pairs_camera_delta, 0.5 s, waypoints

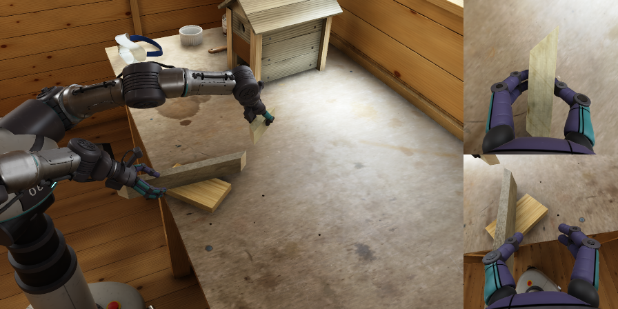R -155 60 886, 75 30 59, 31 63 -71, 42, tips 0 -27 96, 8 26 96, -8 26 97. L 79 -85 1101, 31 44 84, 86 24 -45, 19, tips 0 15 95, 8 -16 96, -8 -16 96. Camera 735, -1 -76 -65

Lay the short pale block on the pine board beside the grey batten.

R: position x=-2 y=+15 z=-14 rotation rx=+0.0 ry=+0.5 rz=+1.1 grip=+1 thumb thumb_x=+0 thumb_y=+0 thumb_z=+0 index index_x=+0 index_y=+0 index_z=+0 middle middle_x=+0 middle_y=+0 middle_z=+0 | L: position x=+0 y=+0 z=+0 grip=-15 thumb thumb_x=+0 thumb_y=-30 thumb_z=-22 index index_x=+0 index_y=+29 index_z=-16 middle middle_x=+0 middle_y=+29 middle_z=-16
